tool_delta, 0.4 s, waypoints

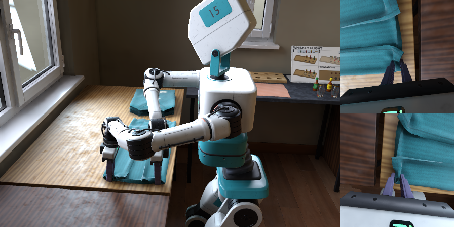R -37 856 1273, 1 100 5, 8 -5 100, 20. L -243 855 1291, -10 99 7, -9 6 -99, 20. Base. Camera 1651, 1 39 92, 100 -2 0

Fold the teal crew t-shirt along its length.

R500505503500499501492 L501496503499501499493 B500500500
